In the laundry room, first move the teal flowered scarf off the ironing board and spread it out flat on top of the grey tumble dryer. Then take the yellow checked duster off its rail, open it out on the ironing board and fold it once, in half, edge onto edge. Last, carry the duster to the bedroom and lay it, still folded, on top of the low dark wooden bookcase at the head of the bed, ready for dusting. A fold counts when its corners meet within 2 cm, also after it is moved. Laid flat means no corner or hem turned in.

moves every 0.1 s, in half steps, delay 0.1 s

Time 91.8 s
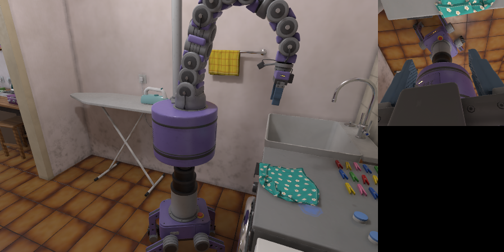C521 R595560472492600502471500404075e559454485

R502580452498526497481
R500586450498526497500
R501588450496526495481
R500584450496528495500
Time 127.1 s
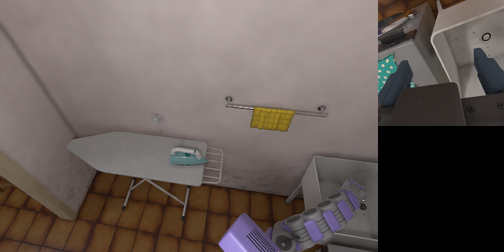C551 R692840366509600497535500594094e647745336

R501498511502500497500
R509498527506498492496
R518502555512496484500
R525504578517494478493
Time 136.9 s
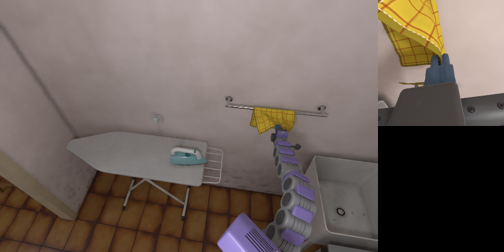C551 R617764457516528595505404528002e599719343

R495412465462500506500
R496414461462502506500
R492422458464502507500
R489432456464500507500e469464524
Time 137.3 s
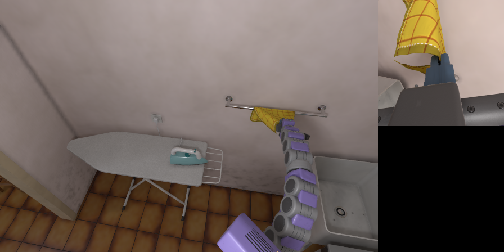C551 R616745450514554583509416553002e595707338

R489442456465500505500
R488454457468500505500
R484466456469502506500
R480482451468506508500
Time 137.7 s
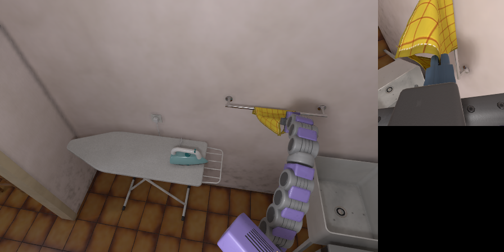C551 R614733440511574567513432573002e590700343

R475498454471514510500
R471512456477522513500
R468524457480526515500
R466534455479526517500
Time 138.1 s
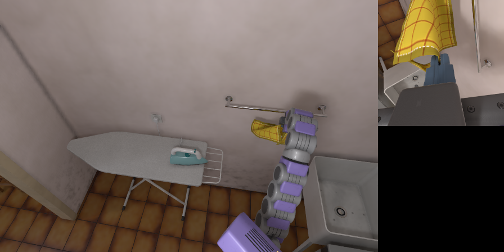C551 R609731430511586550525449583002e585700347

R466538460479526517500
R463536460479528517500
R460534460480528515500
R460536463480526515500
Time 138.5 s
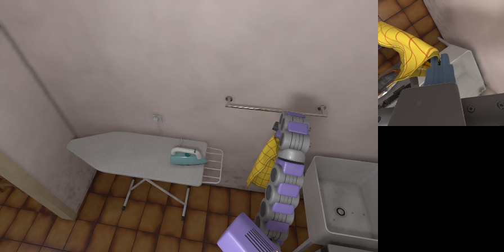C551 R601740421508594534547466582002e582698346

R459536468482528513500
R460532473486532512500
R459530475490534510500
R461532479492534507500
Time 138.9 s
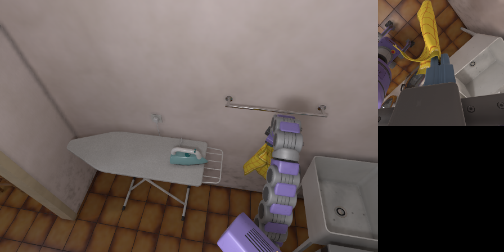C551 R593748414505598521566481572002e578698345

R460532483493534505500
R459528488495536506500
R457528489495536506500
R457528489493536505500
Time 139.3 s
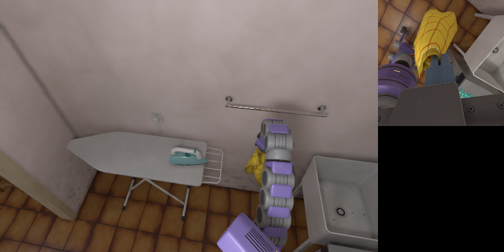C551 R584755411505599514584488553002e573698344

R457530489493536505500
R457530489495536506500
R459530488495536506500
R457528489495536506500
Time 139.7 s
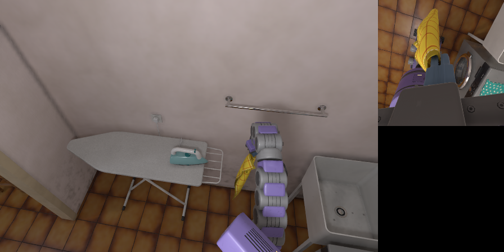C551 R574762409505600508595493529002e568700345

R456528491495536506500
R456528491495534506500
R459528490493532505500
R462526490495530503500
